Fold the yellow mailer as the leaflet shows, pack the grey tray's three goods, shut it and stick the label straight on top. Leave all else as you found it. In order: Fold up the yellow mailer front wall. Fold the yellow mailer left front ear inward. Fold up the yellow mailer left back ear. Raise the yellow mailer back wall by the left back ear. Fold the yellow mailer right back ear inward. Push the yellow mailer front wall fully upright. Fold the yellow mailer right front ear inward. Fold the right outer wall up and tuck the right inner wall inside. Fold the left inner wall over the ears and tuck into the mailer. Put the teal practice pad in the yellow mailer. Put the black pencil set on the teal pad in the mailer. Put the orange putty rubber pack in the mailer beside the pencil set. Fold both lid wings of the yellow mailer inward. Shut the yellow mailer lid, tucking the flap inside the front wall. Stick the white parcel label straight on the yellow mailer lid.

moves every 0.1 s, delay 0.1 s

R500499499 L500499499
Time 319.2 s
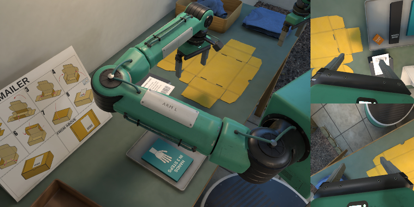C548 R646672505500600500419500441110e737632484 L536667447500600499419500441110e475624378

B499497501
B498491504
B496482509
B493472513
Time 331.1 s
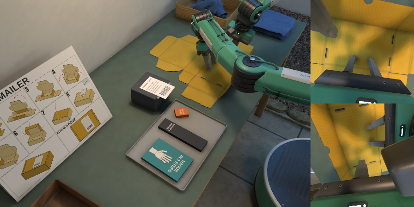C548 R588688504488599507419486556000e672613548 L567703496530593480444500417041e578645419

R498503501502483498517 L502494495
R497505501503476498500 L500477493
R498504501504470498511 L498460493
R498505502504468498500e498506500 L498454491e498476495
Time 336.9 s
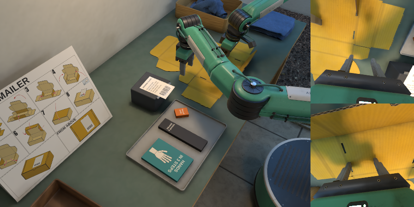C548 R582702507489599508445500416070e667626547 L535693475505600506446508416055e569639386

L500523501
hold
hold
hold
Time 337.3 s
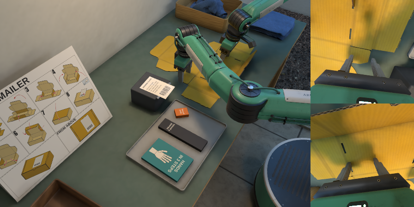C548 R582702507489599508445500416070e668626547 L535701475504600506446508416055e569643386

L500506501500501500500
L501512501
L503510503
L504504506
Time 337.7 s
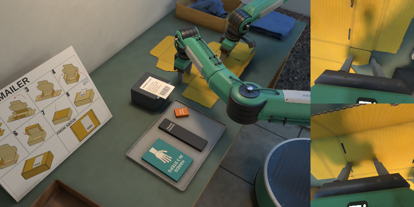C548 R582702507489599508445500416070e667626547 L535704475505600506445508417055e569644386

hold
L502501503
R501516500
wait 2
L502497502502500499500
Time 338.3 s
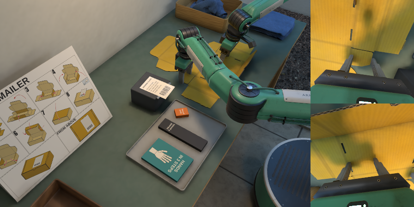C548 R582702507489599508445500416070e667626547 L536704476504600506445507417056e569645388

L502491503
L503485505503500498500
L505482507504500497500
L506480509505500497500
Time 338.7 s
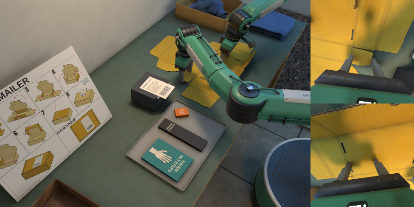C548 R582702507489599508445500416070e668626547 L536701476505600508446510417057e569644387

L508480512505500497492
L511482516506501496500
L514485521506501495490e502497506
L516491524507500495500e501499509
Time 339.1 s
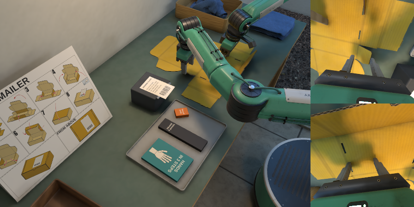C548 R582702507489599508445500416070e667626547 L539690480509598515446518418042e569641388

L518500527508500494490
L518509527508501494500
L517518526506500495500
L513526520501500499500
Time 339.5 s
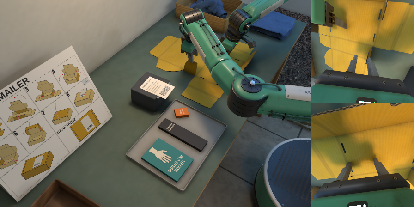C548 R582702507488599508446500416070e667626547 L546687492516595525447530421030e570643392

L510527515496500503500
L507522510492500506500
L504520505491500506500
L497503496491500506500
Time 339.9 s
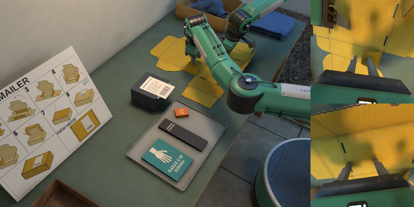C548 R582702507489599507446500416070e668626547 L549697497513597519446523419031e571645398

L491485486491500506500e500481504
L485481479491500505500
L482489478491500502495
L481501481490500497500
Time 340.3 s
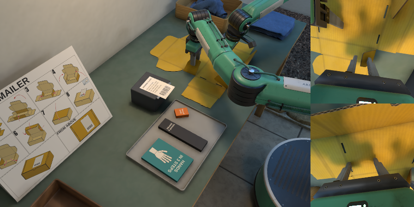C548 R582702507489599508446500416070e668626547 L546695492504600506445508417031e571640400

L482508486490500494500
L490508493493500495500
L497503498
hold
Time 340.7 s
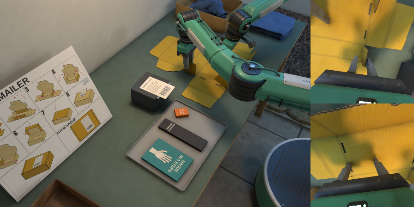C548 R582702507489599507446500416070e668626547 L539696485511599493445500416026e573640405

hold
hold
hold
L500500501500500500495
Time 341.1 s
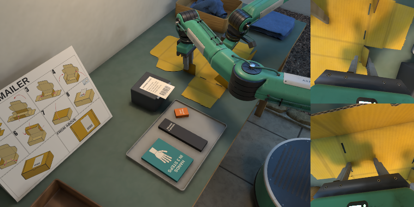C548 R582702507489599508446500416070e668626547 L539696485510599493445500416026e573640405

hold
L500500500500500500495
hold
L500501500500500500495
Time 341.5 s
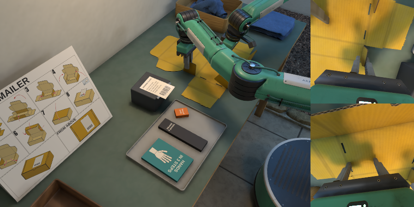C548 R582702507489599508446500416070e668626547 L539696485510599493445500416016e573640405

hold
L500501501500500500497
hold
L500500500500500500497
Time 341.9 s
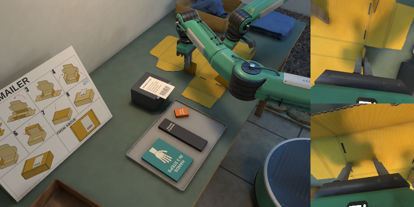C548 R582702507489599508446500416070e668626547 L539696486510599493445500416006e573640405

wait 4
L500500500500500500505
hold
hold
hold
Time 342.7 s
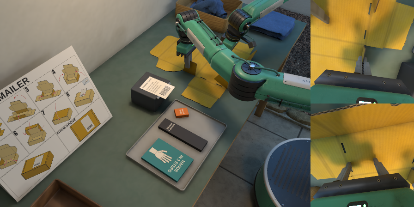C548 R582702507489599508446500416070e668626547 L539696486510599494445501416003e573640405

hold
L502497498501500502500
L505495496502500504500
L509492494503500505500
L512491493503500506500
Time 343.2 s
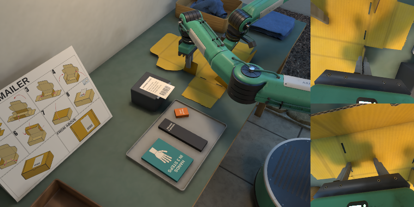C548 R582702507489599507446500416070e668626547 L541695484504600497446500416003e571639399

L513491492504501506500
L515492492504501505505e496492478
L516493492504501505500e497492477
L516495492504502506500e497498480
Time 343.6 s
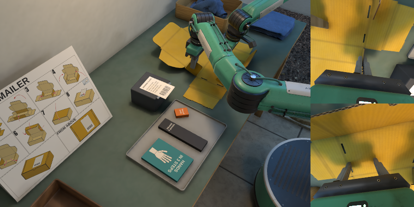C548 R582702507489599507447500415070e668626547 L545692481493600504446500416003e569636388

L516498492504502506500e498500479
L516501492504501505500
L517503493503501505500
L516506493503502506500
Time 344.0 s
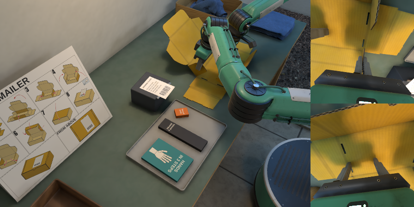C548 R582702507489599507447500415070e668626547 L550692478484598511446501416003e568636381

L516509493503502506500
L515511493504502505500
L513514494503501504500
L510517496502501503500
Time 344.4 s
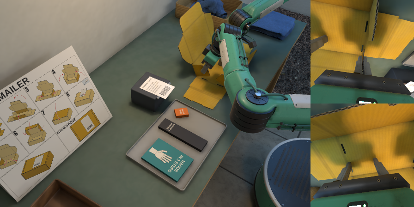C548 R582702507489599507446500416070e667626547 L555694474472594519446501416003e568638372

L507520498500501501500
L503523500
L501524502
L499524503
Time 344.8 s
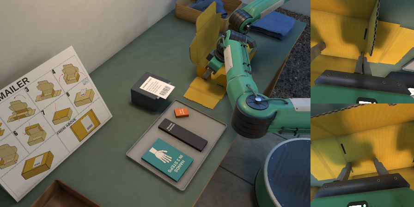C548 R582702507489599507446500416070e667626547 L557699473470594519446500416003e568640371

L499523503
L499521502
L500516502
hold
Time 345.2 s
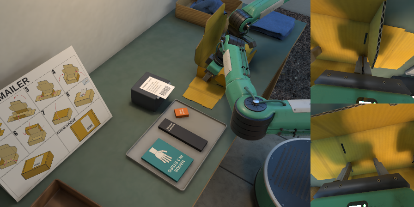C548 R582702507488599507446500416069e667626547 L557703473470593519446500416003e568642372

L499515502
hold
R501514502
R501503502
R503490505499500500506
R509479516499500504500
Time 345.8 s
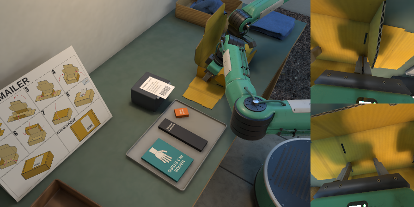C548 R582701508489599507446500416076e668626548 L557703473470594519446500416003e568642372

R515475528499500507508
R520485538499501509500
R523497543498501510508
R525502546498501511500e552504534
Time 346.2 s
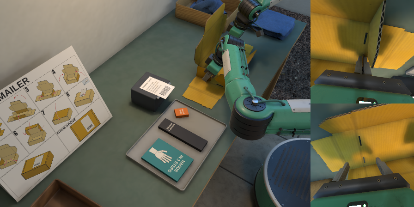C548 R589694520478597506446493416092e680622557 L557703473471594519445500416003e568642372

R524502547498501511507e553504530
R521502546498501511500
R516504545498500509500
R500505540499500506500
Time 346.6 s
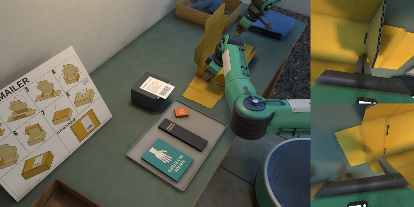C548 R599695542461592503448480417099e707626572 L557703473471594519446500416003e568642371

R484506534
R475505520
R474504506
R482502490
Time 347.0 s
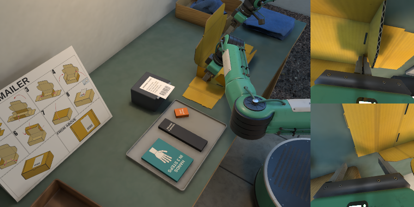C548 R591697552459591502448479417099e703629571 L557703473470594519446500416003e568642371

R492501480
R504501473500500501503e497494498
R512501470
R513501470 L502515503501503499505
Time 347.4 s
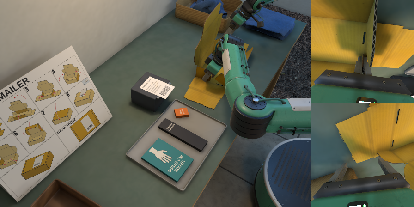C548 R592697546459591503447479418099e702628570 L557703473470594517447499415004e568642372

R512501473
R507501473
R500500472
R492500472
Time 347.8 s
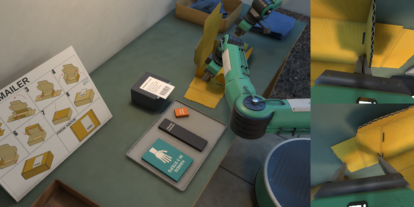C548 R596698534459591503447479418099e702627570 L557703474470594518446499416004e568642372

R486500475
R481500480
R477500484
R475500490e477500487
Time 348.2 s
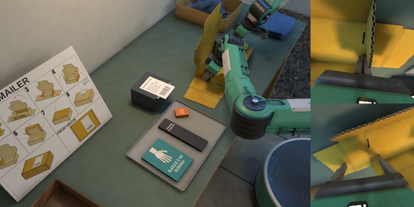C548 R589697524459591503447479418100e693626566 L557703474470594519446499416004e568642372

R477500496
R486500500
hold
hold
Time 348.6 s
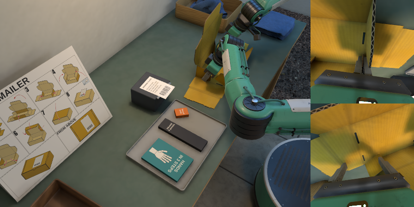C548 R582697522459591503447479417100e685627562 L557703474470594519446499416004e568642372

hold
R499500500
hold
R497500501500499500500
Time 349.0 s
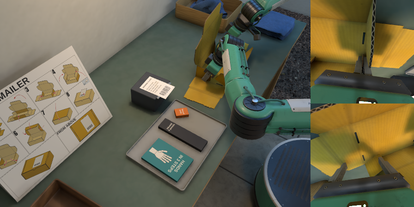C548 R581697522459591503448479417100e685627562 L557703474470594519446499416004e568642372

R494500503500497500500
R491500505500495500500
R490500505500495500500
R492500504500497500500
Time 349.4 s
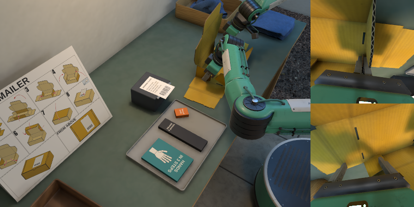C548 R579697523459591501452479415100e685628561 L557703474470594519446499416004e568642372

hold
hold
hold
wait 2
R499501501
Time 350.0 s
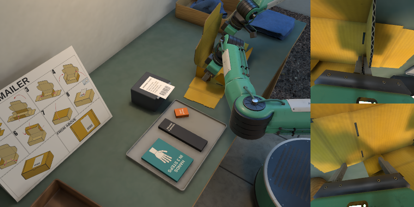C548 R577697524459591500454479414100e684628561 L557703474470594519446499416004e568642372

hold
hold
hold
R502492500
R504482499
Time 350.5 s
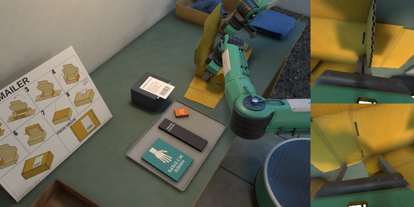C548 R577697524459591500454479414100e684628561 L557703474470594519446499416004e568642372

R505472498
R508468497500500499494
R517471493499499498500
R528479488499499496489e514484505
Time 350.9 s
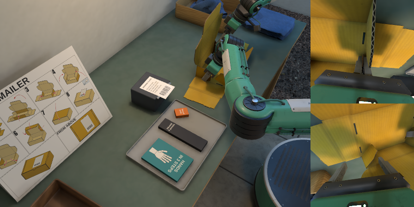C548 R580687523459591500453479414093e686623562 L557703474470594519446500416004e568642372

R539490482499499493500e515485505
R547500478499499491488e515490506
R551505476498498490500e515493506
R551506476498498489490
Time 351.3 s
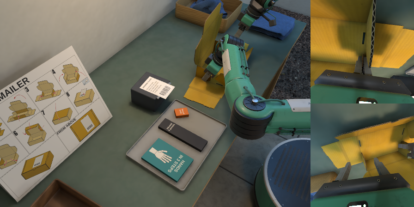C548 R595681516467594499453482414070e693617564 L557703474470594519446500416004e568642372

R548510477498498489500
R541516480498498489500
R523524489497499491500
R505529498497499493500
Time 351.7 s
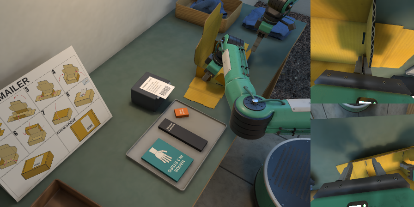C548 R616685507481598495453487412060e698616566 L557703474470594519446499416004e568642372

R491521505498499495500
R483508509499500498500 L501514501500501499500
R480501511 L500514501503501504500
R481501511e492501496 L499514502506502510500e501506495
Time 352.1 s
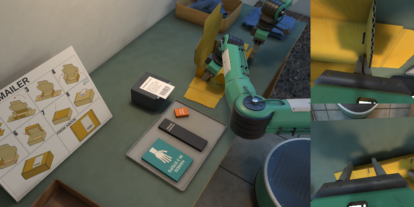C548 R614694508488599492453488413060e694621566 L557703474470594518446499416004e568642372

R488501507 L497513503508502513500
R496501504 L496513503508502513500
R509504510500500499500 L497514503505502509500
R518508519 L498514502
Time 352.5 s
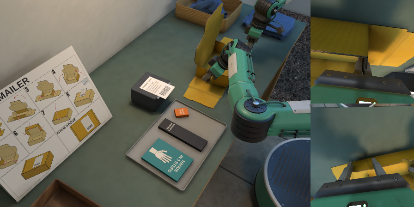C548 R609694511488599492453487413060e692622565 L556703474456586527446499416004e568643369

R521510527499500499500
R517510531499500498500
R502507528499500498500
R486504522
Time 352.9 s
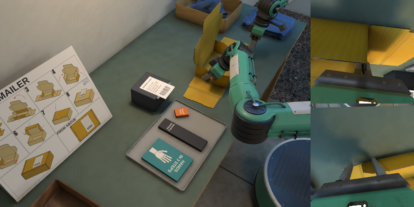C548 R616697521490599491453488413060e702625570 L556703474454584528446498416004e568643368

R476501514499500498500e483501493
R473500507499499496500
R472500499498499495500
R472501492496499494500
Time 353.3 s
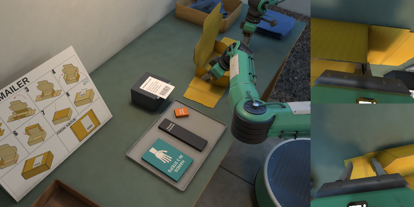C548 R607698528495599489453488412060e693627566 L556703474454584528446498416004e568643369

R475501485496499493500
R479501479496499492500
R486500475497499493500
R492500473498500495500
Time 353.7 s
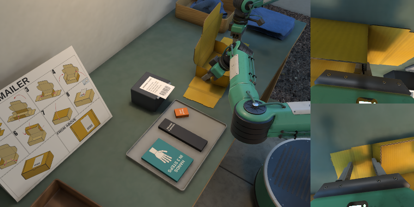C548 R597698521506598483453487412060e680629559 L556703474454584528446498416004e568643369

R498500473498500497500
R503500476
R504500486
hold
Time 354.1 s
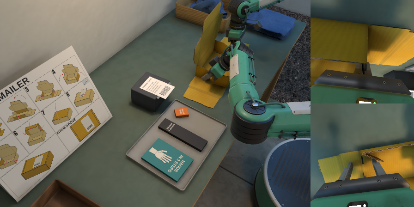C548 R596698511510598481453488413060e677630556 L556703474454584528446498416004e568643369

R500500500
hold
R500498500500500500493 L499514501500500501504
R499492501e499492498
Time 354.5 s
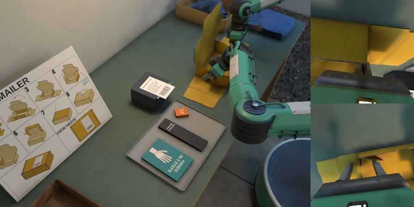C548 R597698510510598481453488413060e676630556 L556703474454584528446498416004e568643368

R498483501e500489498
R498473502499500500494
R498468505499500501500
R499471516495502506494
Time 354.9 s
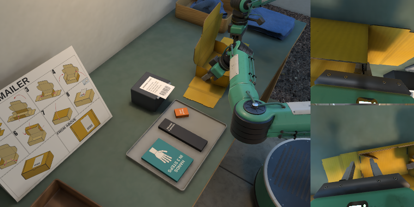C548 R596689510509598480453487413047e677625556 L556703474454584528446498416004e568643369

R501479528491504511500
R505490538488506516494
R506497542486506519500
R506500545485507520494e555525529
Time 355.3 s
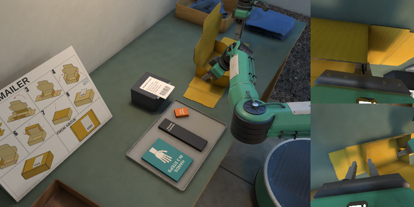C548 R597682522490594467452466419035e690626564 L556703474454584528446498416003e568643369

R506500545485507520500e552525523 L499514501501501500500
R507501542485507520494 L499514501503501499500
R508503539485507521500 L499513501505500498500
R511506535485508521494 L499513502508500496500
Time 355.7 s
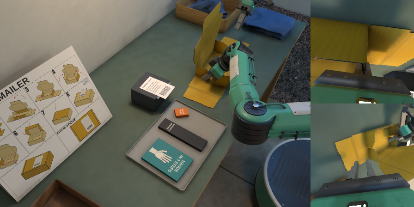C548 R600682541459576450460436435023e713637575 L556703474455584530446500416003e569643368

R512508529486507520500 L499513502511501495500
R507506516491505513494 L499513502513501494500
R500503503 L499513502514501494500
R495500493499500500497 L500513503512501494500
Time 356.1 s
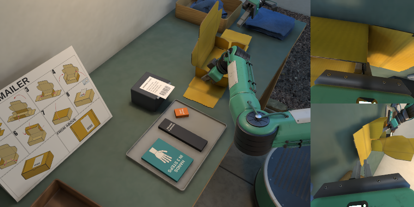C548 R603684551439555443472418450011e730651577 L556703474462582543447519417003e570647359

R495500492 L500512503510501496500e503510489
R497500495500500500497 Le502508494
hold
hold
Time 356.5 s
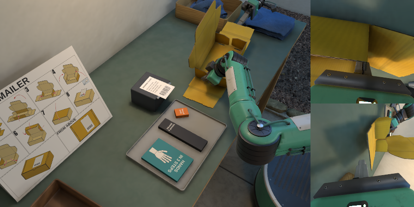C548 R602684549439555443472418450000e729651577 L556703474466580549448527419003e570648356

R500501500
R499501499 L500513504503501501492
R496500493
R492500487
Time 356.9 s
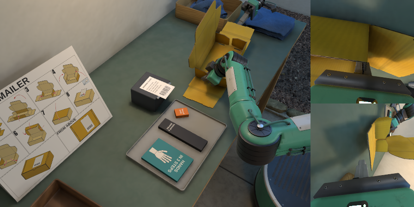C548 R602684548439555443472418450000e729651577 L556703474466580549448528419002e571648355

R491500485 L500513504502501501500
R493500487 L500513504501501501500
R495500492 L500513504498501503500
R497500495501501501500 L500513503496501504500
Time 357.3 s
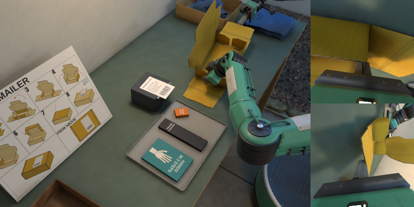C548 R599684542439555443472418450000e726651577 L556703474465581548448525418002e570648356

R497500495502502501500 L500514503494501505500
R496499493503502500500 L500514503493501505500
R495499491504502499500 L500514503493501505500
R494499488505501499500 L500514502493501505500e498500518
